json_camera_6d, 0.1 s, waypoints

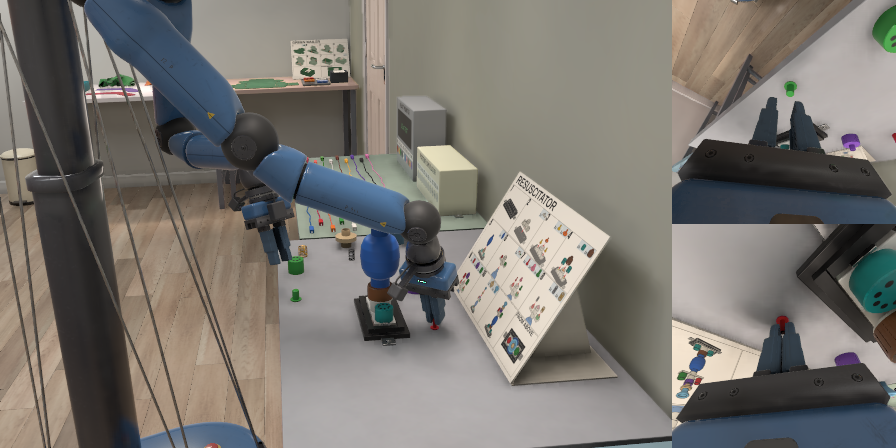R 190 173 1297, 21 79 58, -84 -16 52, 6. L -118 70 1427, 26 96 6, 74 -24 63, 20. Base. Camera 623, -3 -94 -33
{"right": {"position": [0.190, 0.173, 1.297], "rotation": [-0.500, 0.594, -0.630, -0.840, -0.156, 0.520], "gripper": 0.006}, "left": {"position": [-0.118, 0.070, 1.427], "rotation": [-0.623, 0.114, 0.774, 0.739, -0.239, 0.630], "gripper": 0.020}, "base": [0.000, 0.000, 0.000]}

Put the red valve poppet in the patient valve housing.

{"right": {"position": [0.198, 0.101, 1.274], "rotation": [-0.624, 0.544, -0.561, -0.754, -0.231, 0.615], "gripper": 0.005}, "left": {"position": [-0.118, 0.069, 1.427], "rotation": [-0.623, 0.119, 0.773, 0.739, -0.232, 0.632], "gripper": 0.020}, "base": [0.000, 0.000, 0.000]}
